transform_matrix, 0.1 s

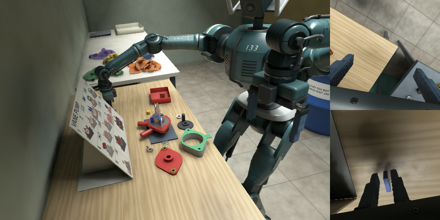R 590 -406 29, -1 -1 -100, -18 -98 1, 22. L 406 389 289, 0 0 -100, 0 100 0, 110. Base. Camera 850 689 624, -41 -77 -49, -86 50 -8
right matrix: 0.984 -0.176 -0.008 0.590 -0.176 -0.984 -0.009 -0.406 -0.006 0.010 -1.000 0.029; gripper: 0.022
left matrix: -1.000 0.000 0.000 0.406 0.000 1.000 0.000 0.389 0.000 0.000 -1.000 0.289; gripper: 0.110
base: 0.000 0.000 0.000

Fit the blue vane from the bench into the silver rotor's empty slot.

right matrix: 0.984 -0.176 -0.008 0.590 -0.176 -0.984 -0.009 -0.406 -0.006 0.011 -1.000 0.029; gripper: 0.000
